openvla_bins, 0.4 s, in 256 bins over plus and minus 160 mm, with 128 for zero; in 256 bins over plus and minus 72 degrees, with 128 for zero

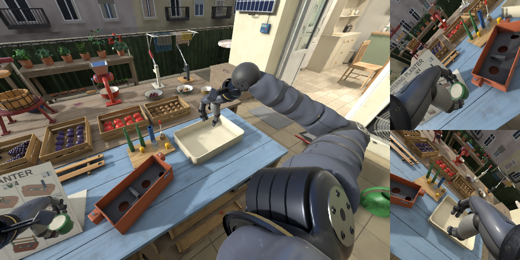R 55 -38 571, 0 76 65, -64 -50 58, 30, tips 15 24 125, 23 69 125, 6 69 125, -10 40 66, -22 39 59. L -395 264 425, 0 76 65, 39 60 -70, 42, tips 15 -17 124, 24 -75 125, 6 -75 125, -10 -42 56, -22 -41 51. Base. Head -46 40. Camera 680, 0 -76 -65

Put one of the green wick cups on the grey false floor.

128 128 128 128 128 128 81 128 128 128 128 128 128 128 128 128 128 128 128 128 128 128 175 93 176 128 133 132 72 128 128 128 128 128 128 128 128 128 128 128 128 128 128 128 128 128 128 128 128
